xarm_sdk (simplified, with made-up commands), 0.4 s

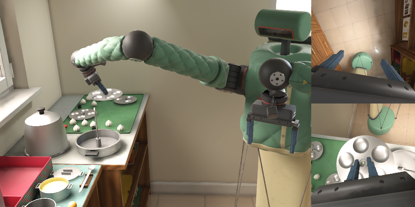R 306 -819 218, -38 33 -87, 66 75 -1, 23. L 686 132 322, 0 0 -100, 0 -100 0, 110. Base. Camera 1647 388 830, -77 -52 -36, -54 84 -5
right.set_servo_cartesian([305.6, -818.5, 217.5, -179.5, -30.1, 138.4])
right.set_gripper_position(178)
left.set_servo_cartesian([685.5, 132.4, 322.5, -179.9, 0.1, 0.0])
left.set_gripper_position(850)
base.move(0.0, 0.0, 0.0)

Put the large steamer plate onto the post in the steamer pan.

right.set_servo_cartesian([367.4, -791.7, 248.6, -179.7, -29.8, 136.2])
right.set_gripper_position(0)
left.set_servo_cartesian([685.6, 132.1, 322.5, -179.9, 0.1, 0.0])
